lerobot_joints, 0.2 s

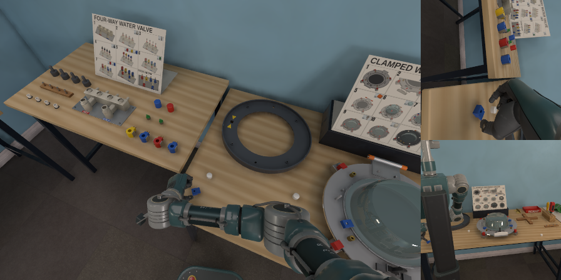R joints 33 0 -94 80 -13 -88 58, 400 128 854, 22 -47 -86, 91 42 0, 24, tips 15 20 124, 15 74 125, 7 44 74, -10 41 66, -21 39 60. Torso joints 893. Base. Camera 124 8 1603, 56 7 -82, 13 -99 0
{"j1.pos": 33.0, "j2.pos": 0.3, "j3.pos": -94.2, "j4.pos": 79.9, "j5.pos": -12.8, "j6.pos": -87.6, "j7.pos": 57.7, "grip.pos": 25, "thumb_x.pos": 14.9, "thumb_y.pos": 19.9, "thumb_z.pos": 124.4, "index_x.pos": 15.1, "index_y.pos": 73.5, "index_z.pos": 125.2, "middle_x.pos": 6.5, "middle_y.pos": 43.8, "middle_z.pos": 74.4, "ring_x.pos": -9.7, "ring_y.pos": 40.7, "ring_z.pos": 65.7, "little_x.pos": -21.4, "little_y.pos": 39.1, "little_z.pos": 59.6, "t1.pos": 892.7, "forward.pos": 0.0, "left.pos": 0.0, "turn_left.pos": 0.0}

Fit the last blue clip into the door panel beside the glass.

{"j1.pos": 32.5, "j2.pos": 0.1, "j3.pos": -94.1, "j4.pos": 77.0, "j5.pos": -13.5, "j6.pos": -85.7, "j7.pos": 59.1, "grip.pos": 25, "thumb_x.pos": 15.0, "thumb_y.pos": 19.7, "thumb_z.pos": 124.4, "index_x.pos": 15.1, "index_y.pos": 73.0, "index_z.pos": 125.2, "middle_x.pos": 6.5, "middle_y.pos": 43.1, "middle_z.pos": 74.2, "ring_x.pos": -9.8, "ring_y.pos": 40.8, "ring_z.pos": 65.8, "little_x.pos": -20.8, "little_y.pos": 38.9, "little_z.pos": 59.2, "t1.pos": 892.7, "forward.pos": -0.1, "left.pos": -0.2, "turn_left.pos": 0.0}
